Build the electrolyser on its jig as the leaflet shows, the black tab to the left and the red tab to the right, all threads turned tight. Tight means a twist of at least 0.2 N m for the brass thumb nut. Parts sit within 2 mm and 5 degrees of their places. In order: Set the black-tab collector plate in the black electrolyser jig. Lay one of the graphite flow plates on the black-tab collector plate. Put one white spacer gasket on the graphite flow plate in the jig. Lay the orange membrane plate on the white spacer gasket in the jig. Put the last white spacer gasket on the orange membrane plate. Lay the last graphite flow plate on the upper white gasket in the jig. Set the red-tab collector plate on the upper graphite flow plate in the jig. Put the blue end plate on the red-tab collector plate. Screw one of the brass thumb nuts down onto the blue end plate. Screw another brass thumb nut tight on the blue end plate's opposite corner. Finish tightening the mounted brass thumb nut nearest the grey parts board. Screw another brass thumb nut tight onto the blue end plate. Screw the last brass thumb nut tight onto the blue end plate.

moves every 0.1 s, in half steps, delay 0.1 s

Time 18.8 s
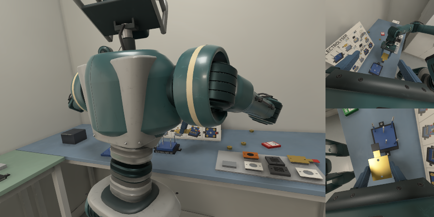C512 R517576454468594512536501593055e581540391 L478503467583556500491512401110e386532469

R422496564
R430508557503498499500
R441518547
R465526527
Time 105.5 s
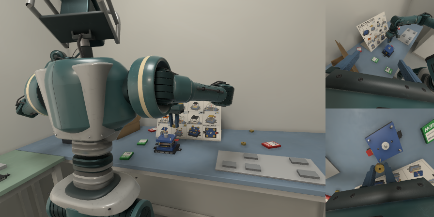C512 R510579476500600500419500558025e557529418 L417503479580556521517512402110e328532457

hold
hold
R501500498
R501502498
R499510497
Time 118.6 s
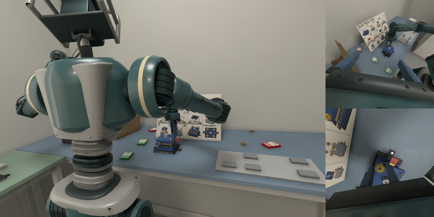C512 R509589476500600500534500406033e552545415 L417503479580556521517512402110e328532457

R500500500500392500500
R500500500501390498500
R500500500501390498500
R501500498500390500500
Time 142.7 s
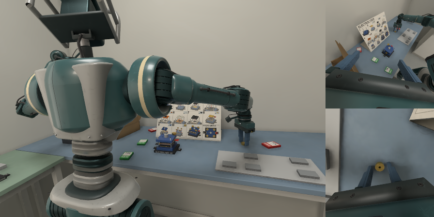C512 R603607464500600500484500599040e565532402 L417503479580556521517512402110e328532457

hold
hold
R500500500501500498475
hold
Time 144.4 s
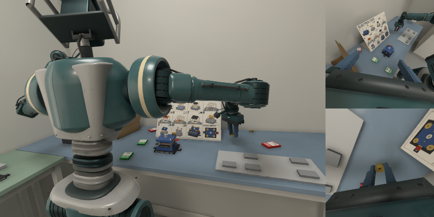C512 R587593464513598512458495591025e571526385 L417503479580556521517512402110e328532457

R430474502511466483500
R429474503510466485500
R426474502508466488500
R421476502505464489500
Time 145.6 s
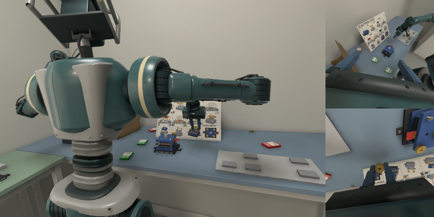C512 R537579465513594533406502534025e572523384 L417503479580556521517512402110e328532457

R412482502496462494500
R412484502495462496500
R413488500493462496500
R416492499488464497500
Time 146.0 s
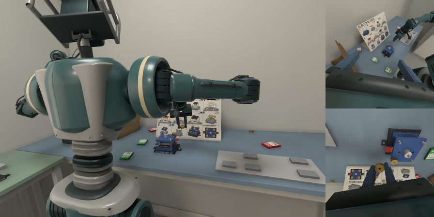C512 R519576466508594533400506507025e569523395 L417503479580556521517512402110e328532457

R420496501483466498500
R427500500480470499500
R434504499476472499500e465492567
R434506499473472500500
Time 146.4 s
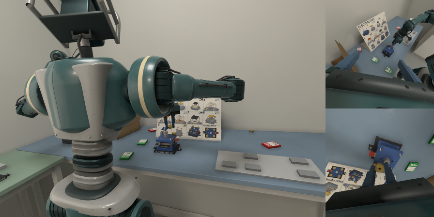C512 R502575466502597523402506483025e564524409 L417503479580556521517512402110e328532457

R436506500473472500500
R440508500476474499500
R447514499480478499500
R468524498487486500500
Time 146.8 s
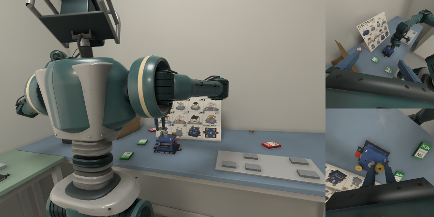C512 R489577466500600504407502463025e554523422 L417503479580556521517512402110e328532457

R487532498
R500522500
R500508500
hold
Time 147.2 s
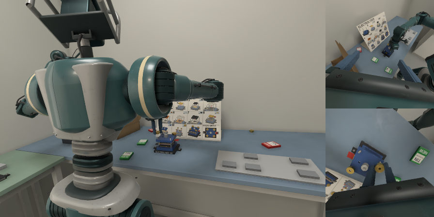C512 R486582465500600500409500459025e551526426 L417503479580556521517512402110e328532457

R500500500
R502502501
R499512502
R498520504
R496522503
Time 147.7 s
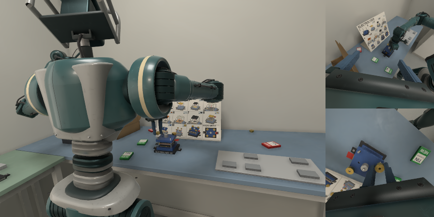C512 R486583466500600500409500459025e550526426 L417503479580556521517512402110e328532457

R499518502
R500516500
R500514500
hold
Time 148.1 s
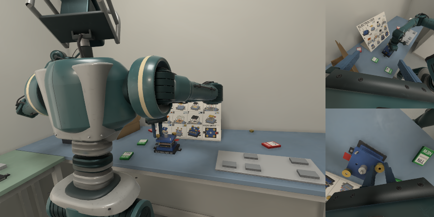C512 R486587466500600500409500459025e550528426 L417503479580556521517512402110e328532457

hold
hold
R500504500
R500508500500508500500
R500508500500544500500
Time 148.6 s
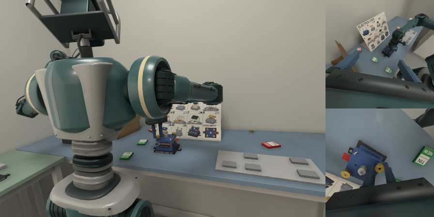C512 R486588466500600500409500459025e550529426 L417503479580556521517512402110e328532457

R500504500500586500500
R500504500500610500500
R500504500498616499500
R500504500498616499500
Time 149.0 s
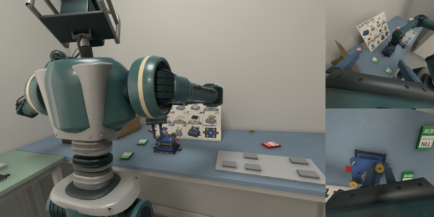C512 R486588466500600500400500508025e550531425 L417503479580556521517512402110e328532457

R500504500500616500500
R500504500500616500500
R500504500500616500500
R498504499500616500500
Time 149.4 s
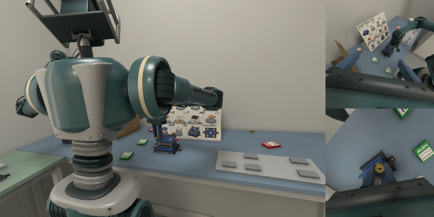C512 R486588466500600500438500578025e549535425 L417503479580556521517512402110e328532457

R497504501500616500500
R497504501500616500500
R497502501499616502500
R497502501499616502500
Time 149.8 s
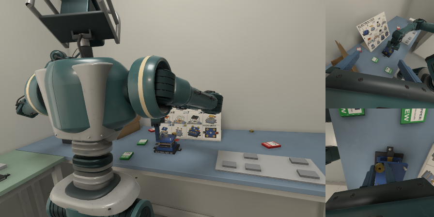C512 R486588466500600500515500599025e548539424 L417503479580556521517512402110e328532457

R497502501500616500500
R497502501500616500500e488532492
R496502503499616502500
R498502504499618502500e493516496
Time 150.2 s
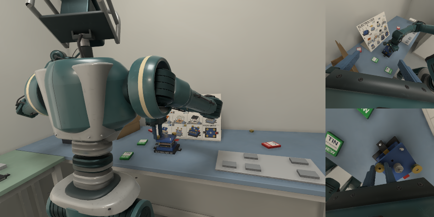C512 R486589466500600500582500557025e547544422 L417503479580556521517512402110e328532457

R498502504500618500500e500504500
R498502504500616500500e500504500
R499502502500616500500e502498501
R499502502500616500500
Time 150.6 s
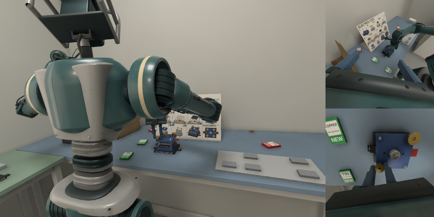C512 R486589466500600500598500478025e546546422 L417503479580556521517512402110e328532457

R499502502500616500500e502496501
R499502502500616500500
R499502502500616500500
R499502502500616500500
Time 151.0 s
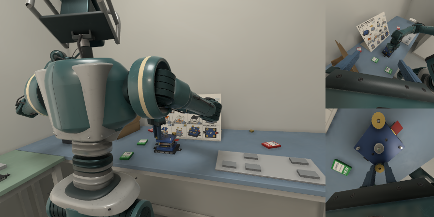C512 R486589466500600500550500413025e546546422 L417503479580556521517512402110e328531457

R499502502500608500500
R499502502500570500500
R499502502500528500500
hold
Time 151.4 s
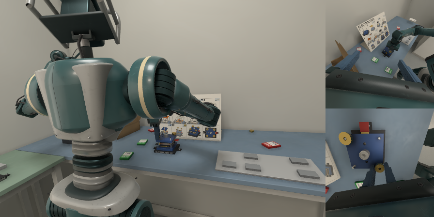C512 R486589466500600500482500402025e544550421 L417503479580556521517512402110e328531457

hold
R499502502500500500510
R499502502500500500508
hold
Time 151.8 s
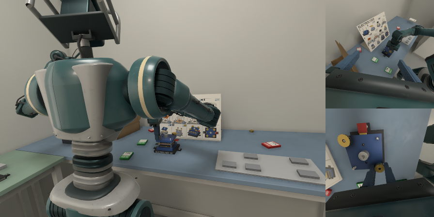C512 R486589466500600500480500402028e544551421 L417503479580556521517512402110e328531457

hold
R501500498500492500500
R500500500500456500500
R502500501500416500500
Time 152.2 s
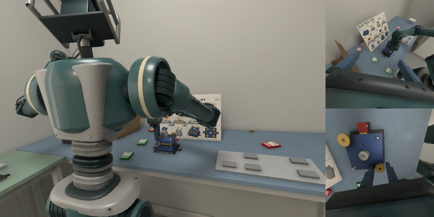C512 R486589466500600500482500402033e543551421 L417503479580556521517512402110e328531457

R502500501500396500500e514468507
R500500500500392500500
R500498500500390500500
R501500498500390500500
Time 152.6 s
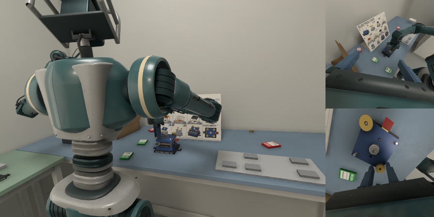C512 R486589466500600500546500411033e546545422 L417503479580556521517512402110e328532457

R500500500502390501500
R500500500500390500500
R500500500500390500500
R500498500500390500500
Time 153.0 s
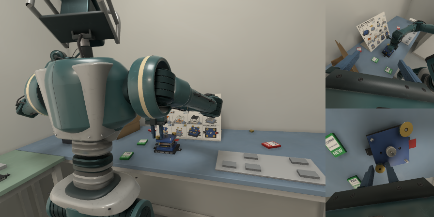C512 R486589466500600500596500471033e548541423 L417503479580556521517512402110e328532457

R500498500499390502500
R500500500500390500500
R500500500500392500500
R501500498500392500500
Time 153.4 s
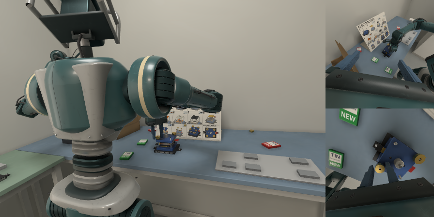C512 R486589466500600500588500547033e548536424 L417503479580556521517512402110e328532457

R502500501500390500500
R500500500500390500500
R500500500499390502500
R500500500501390503500
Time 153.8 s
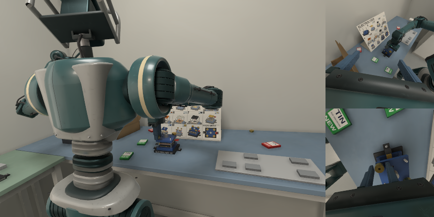C512 R486589466501600500530500596033e549533425 L417503479580556521517512402110e328532457

R502500501502390501500
R500500500500390500500
R500498500500390500500
R500500500500392500500
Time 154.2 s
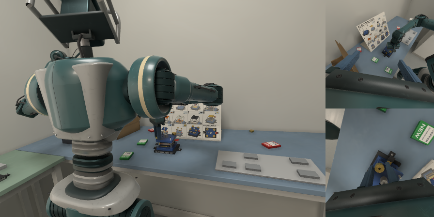C512 R486589466500600500453500588033e550530426 L417503479580556521517512402110e328532457

R500500500500392500500
R500500500500390500500
R500500500500390500500
R500498500502398501500
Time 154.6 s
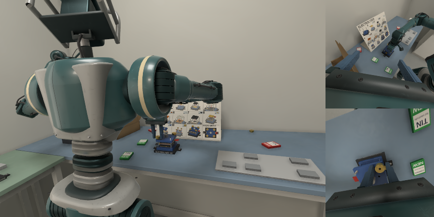C512 R486589466500600500404500530033e550527426 L417503479580556521517512402110e328532457

R500500500500434500500e501486503
R500500500500474500500
hold
R500500500500500500500
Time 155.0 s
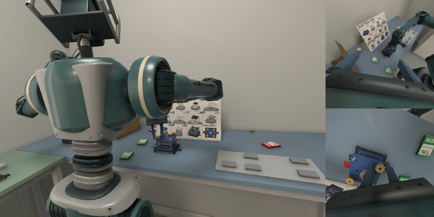C512 R486589466500600500402500481033e550524427 L417503479580556521517512402110e328532457

hold
R500500500500500500483
hold
hold
hold
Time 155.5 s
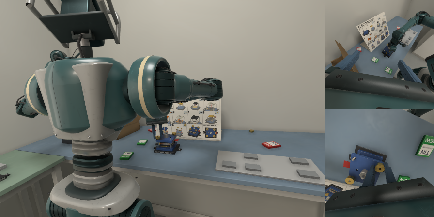C512 R486589466500600500402500481024e550524427 L417503479580556521517512402110e328532457

R501500498500508500500
R501500498500544500492
R500500500500582500500
R500500500500604500500
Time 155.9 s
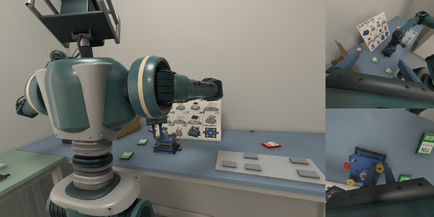C512 R486589466500600500400500493023e550525427 L417503479580556521517512402110e328532457

R500500500498610499500
R500500500498610499500
R500500500500610500500
R500500500500610500500
